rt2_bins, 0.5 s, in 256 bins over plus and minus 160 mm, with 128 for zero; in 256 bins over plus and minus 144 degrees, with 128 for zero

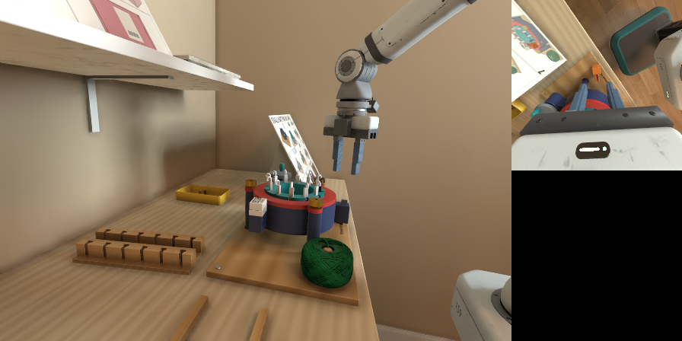R 392 -183 932, 0 0 -100, -91 42 1, 36. Base. Camera 362 482 1060, 36 -91 -22, -93 -37 3

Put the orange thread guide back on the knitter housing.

0 128 127 74 128 128 129 172 128 128 128
